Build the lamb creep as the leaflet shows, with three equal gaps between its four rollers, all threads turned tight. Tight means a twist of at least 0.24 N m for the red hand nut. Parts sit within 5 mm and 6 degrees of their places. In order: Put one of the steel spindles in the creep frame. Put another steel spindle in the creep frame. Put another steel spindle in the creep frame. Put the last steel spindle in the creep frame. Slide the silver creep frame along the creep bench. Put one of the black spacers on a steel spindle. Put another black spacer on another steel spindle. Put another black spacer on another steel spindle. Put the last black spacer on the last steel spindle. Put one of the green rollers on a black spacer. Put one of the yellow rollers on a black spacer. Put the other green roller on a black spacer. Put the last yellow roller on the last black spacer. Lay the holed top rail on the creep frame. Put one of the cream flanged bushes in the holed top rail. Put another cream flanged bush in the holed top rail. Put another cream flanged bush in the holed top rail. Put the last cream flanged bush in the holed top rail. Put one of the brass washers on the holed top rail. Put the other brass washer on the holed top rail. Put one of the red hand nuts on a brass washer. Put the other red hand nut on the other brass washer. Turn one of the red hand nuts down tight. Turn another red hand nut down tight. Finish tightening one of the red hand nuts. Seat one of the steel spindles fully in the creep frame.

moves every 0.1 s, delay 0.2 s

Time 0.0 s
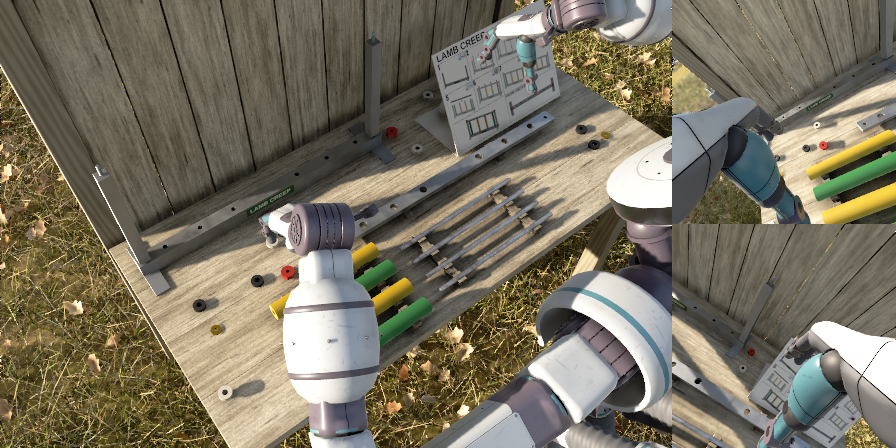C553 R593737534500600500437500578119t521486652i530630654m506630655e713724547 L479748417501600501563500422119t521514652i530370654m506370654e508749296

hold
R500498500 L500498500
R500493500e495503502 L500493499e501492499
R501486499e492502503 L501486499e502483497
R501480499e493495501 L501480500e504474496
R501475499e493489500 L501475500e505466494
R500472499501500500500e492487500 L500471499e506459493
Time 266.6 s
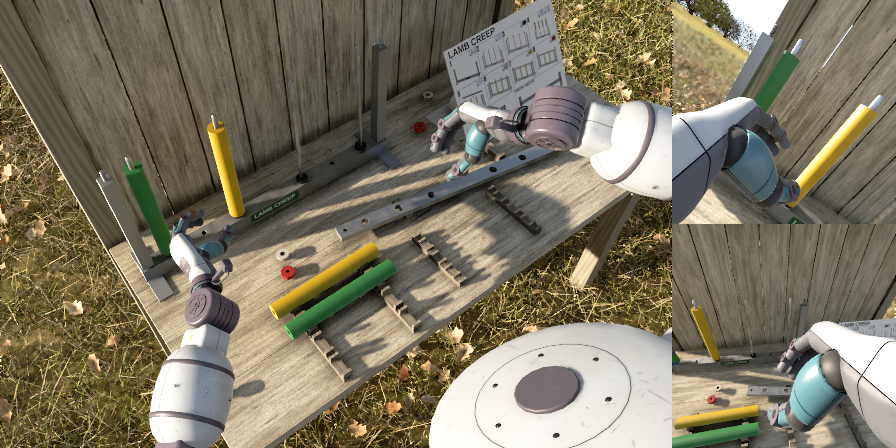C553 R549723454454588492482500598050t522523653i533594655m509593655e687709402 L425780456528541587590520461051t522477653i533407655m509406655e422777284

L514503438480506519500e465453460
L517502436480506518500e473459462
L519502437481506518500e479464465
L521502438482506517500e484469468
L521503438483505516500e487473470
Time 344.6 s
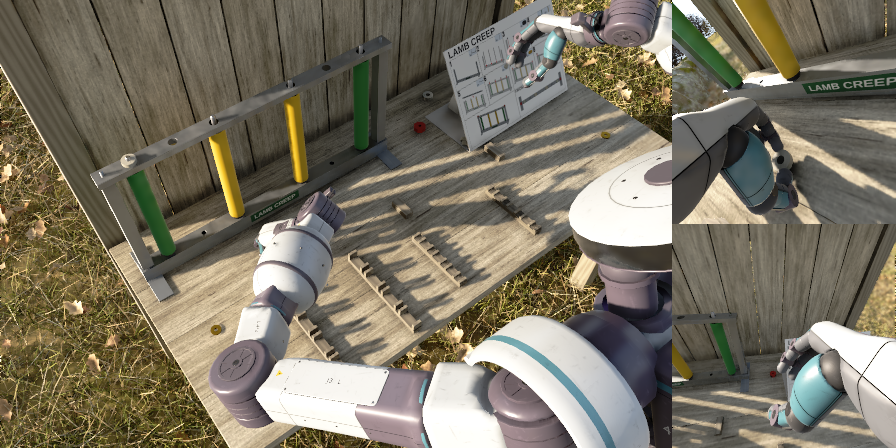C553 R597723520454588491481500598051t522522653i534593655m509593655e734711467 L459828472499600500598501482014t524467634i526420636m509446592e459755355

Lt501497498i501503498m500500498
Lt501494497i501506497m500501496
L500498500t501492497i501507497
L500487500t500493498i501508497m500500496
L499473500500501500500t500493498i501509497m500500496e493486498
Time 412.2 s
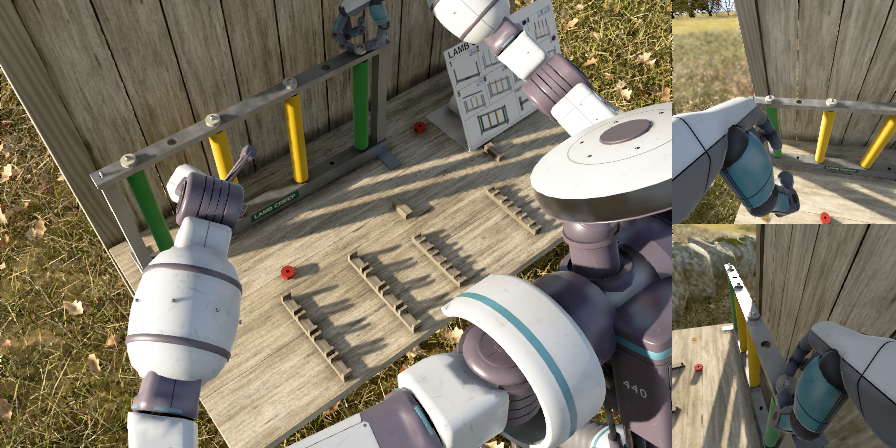C553 R509737556497593462400500508013t524535633i526580636m509556578e616733513 L443723432524588541586500450022t524472634i525413635m509446593e447705284

R500501498500520500500
R500501498500521500500
R500501498501521501500
R500501499501521501500
R501501499500521501500
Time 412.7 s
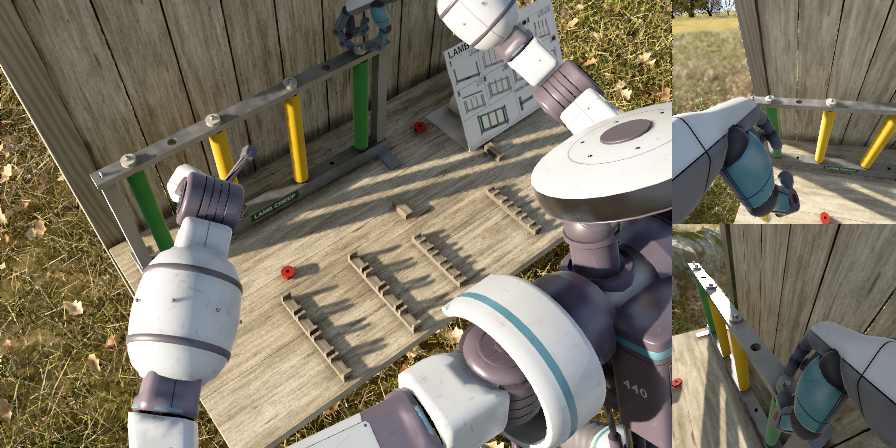C553 R509737556487593465407501536013t524535633i526580636m509556578e626739513 L443723432524588541586500450022t524472634i525413635m509446593e447705284

R500501499500521500500
R500501499500520500500
R500501500501521500500
R500501500501521501500
R499502499500519501500
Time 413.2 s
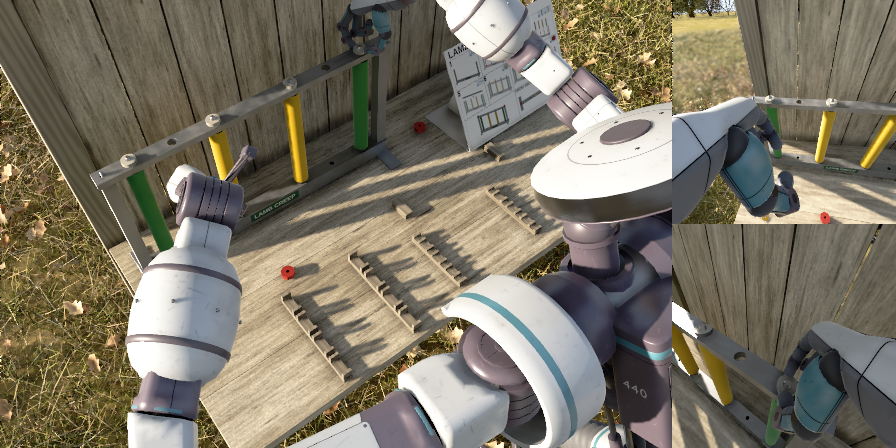C553 R508737556475593472426500567012t522535632i526580636m509556578e634743512 L443723432524588541586500450022t524472634i525413635m509446593e447705284

R499502499500512500500
hold
R499501500
Rt504507498i501489494
R500501500
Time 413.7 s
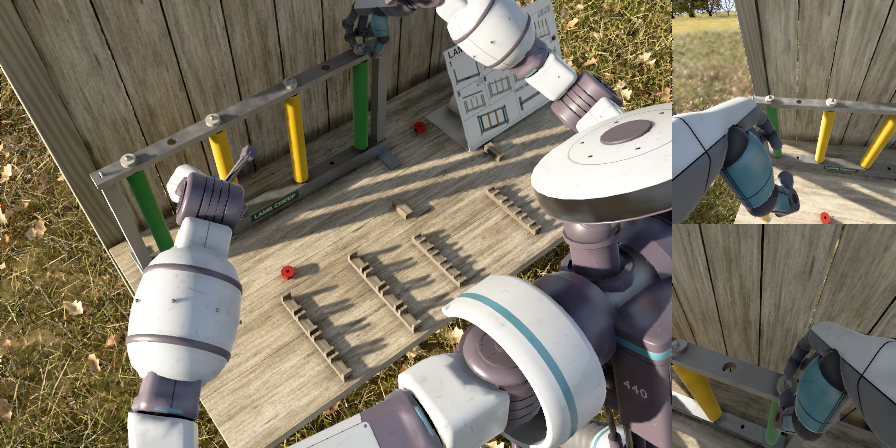C553 R508737556470593478441500581012t521536632i527580636m509556578e635744512 L443723432524588541586500450022t524472634i525413635m509446593e447705284

hold
hold
R500500501
hold
hold
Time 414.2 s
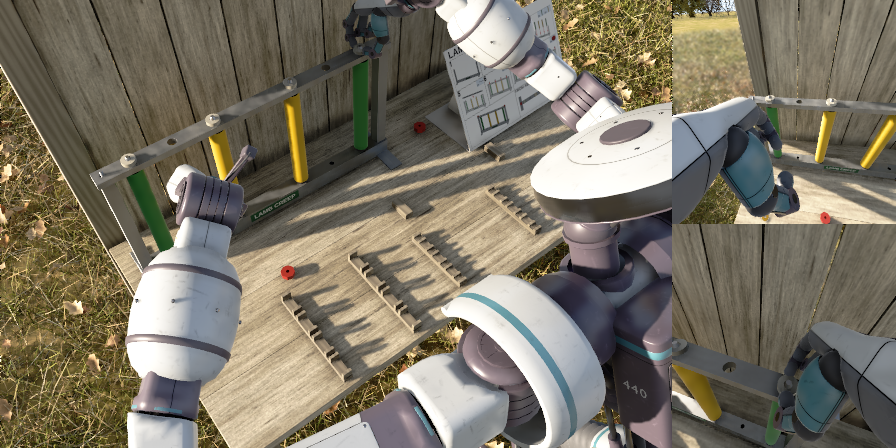C553 R508737556470593478441500581012t522536632i526580636m509556578e635744512 L443723432524588541586500450022t524472634i525413635m509446593e447705284

Rt504507498
Rt502503499i501495498
R500500500t499500500i500500501
Rt499499500i500501500
Rt499499500i500501500
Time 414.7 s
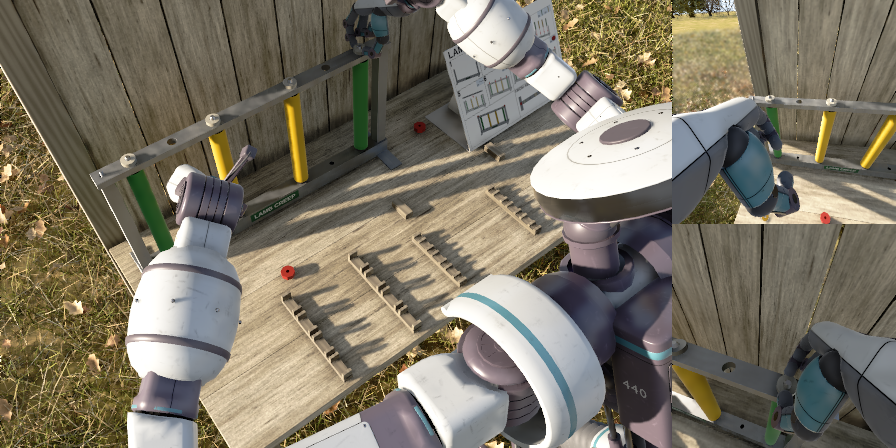C553 R508737556470593478442500581013t523535633i526581636m509556578e635744512 L443723432524588541586500450022t524472634i525413635m509446593e447705284

Rt499499499i500501499
Rt500498500i500502500
Rt500494500i499506499m500500502
Rt501493501i499506499m500499507
Rt501496501i499504499m500498509
Rt502500501i500501500m500498509
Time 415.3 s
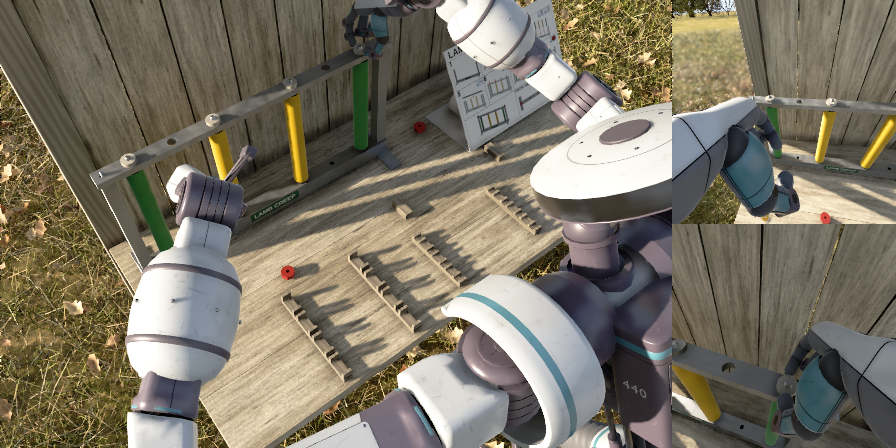C553 R508737556469593478442500581022t522529632i525587635m509556581e635745512 L443723432524588541586500450022t524472634i525413635m509446593e447705284

Rm500500507
Rt501501500m500500505
hold
R500499500m500500502
R500496500
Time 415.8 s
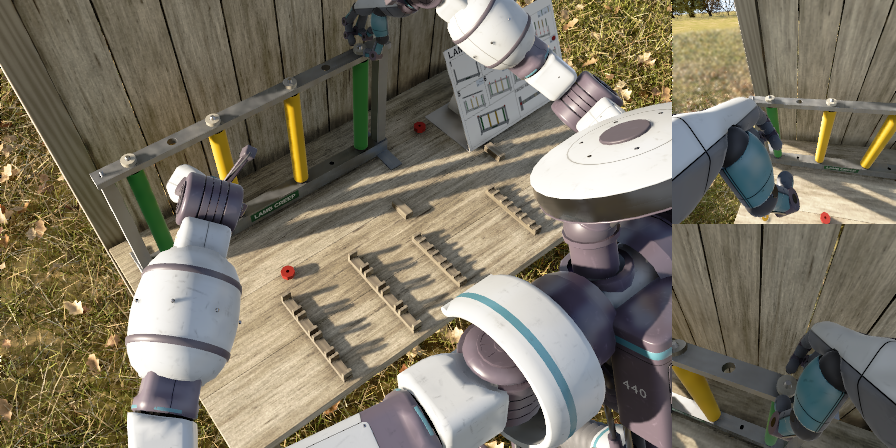C553 R508737556469593478442500581022t524529633i525588635m509554592e635745512 L443723432524588541586500450022t524472634i525413635m509446593e447705284

R500491500
R500485500
R500481500
R504480500500502500500
R511480500500504500500
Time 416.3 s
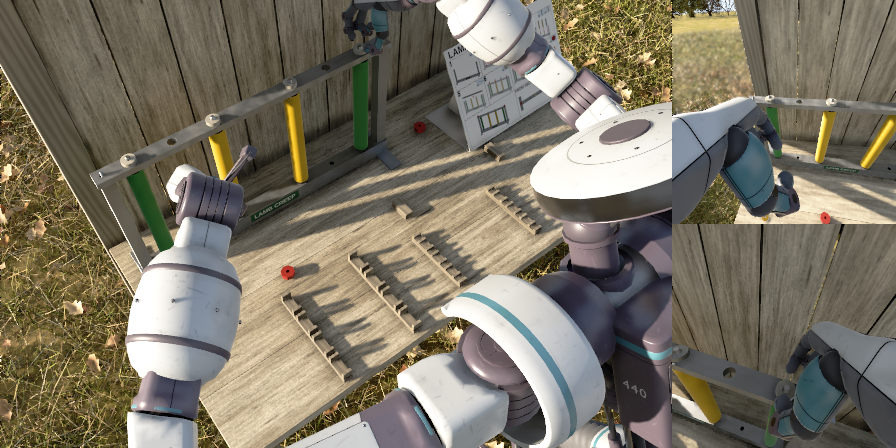C553 R509731556469593478442500581022t524529633i525588635m509554593e634742513 L443723432524588541586500450022t524472634i525413635m509446593e447705284

R527492500499508498500
R545512500498514497500
R556528500498518496500
R560531500498520496500e553513492
R559531499498520495500e552509490
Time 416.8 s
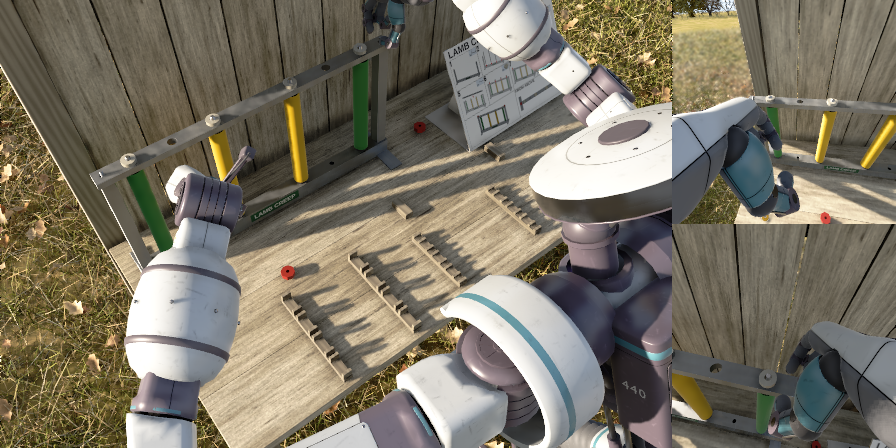C553 R528734557468593484462503592022t524529633i525588635m509554593e647743512 L443723432524588541586500449022t524472634i525413635m509446593e447705284

R558532499498519495500
R558531499498519495500
R559532500498519495500
R559532500497519495500
R559532500497519495500
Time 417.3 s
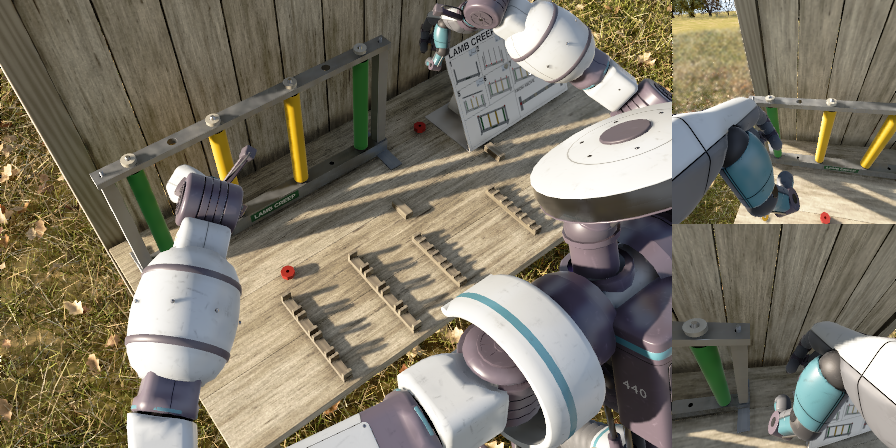C553 R555748557470595491493507599022t524529633i525588635m509554593e673748506 L443723432524588541586500450022t524472634i525413635m509446593e447705284

R559532500498520495500e544497483
R558531500498520495500e544495482
R558531500498519495500e540492482
R558531500498519495500
R559532500497520495500
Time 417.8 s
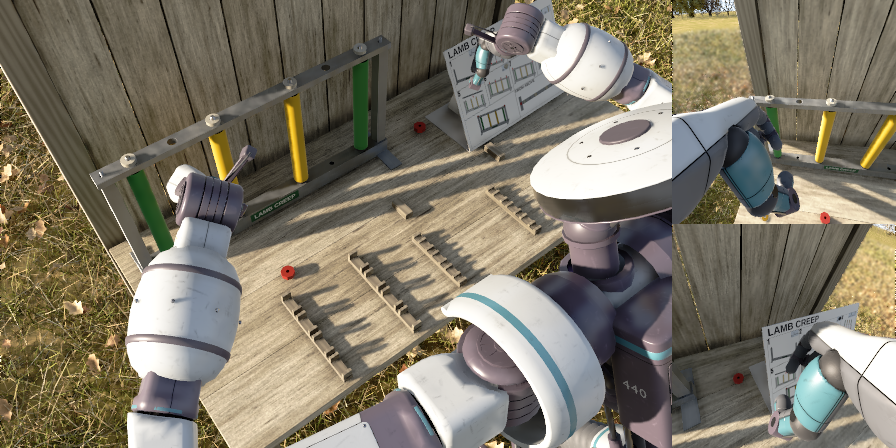C553 R589766558475597498531510594022t524529633i525588635m509554593e696747497 L443723432524588541586500450022t524472634i525413635m509446593e447705284

R558532500497520495500
R558531501498519495500
R558531500498519495500
R558531500498519495500e529481483
R558531500498520495500e525479485
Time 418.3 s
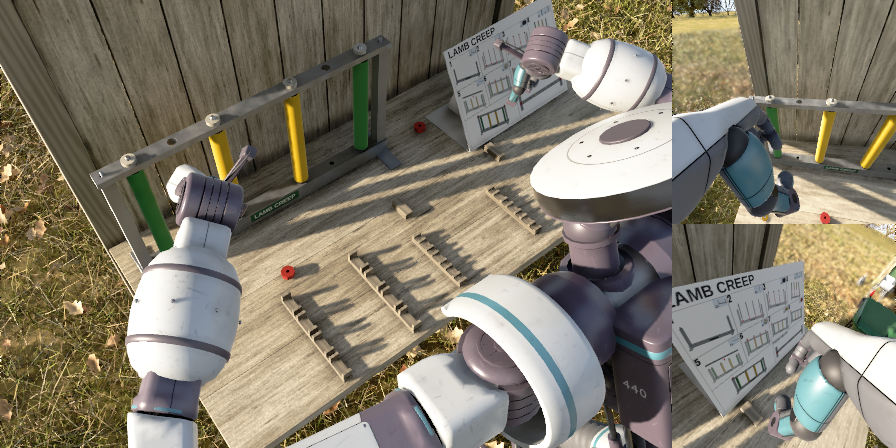C553 R616781559481598501560510580022t524529633i525588635m509554593e714741487 L443723432524588541586500450022t524472634i525413635m509446593e447705284

R558531501498520495500
R558531501498519496500
R558531501498519496500
R558530500498519495500
R558531500498520495500
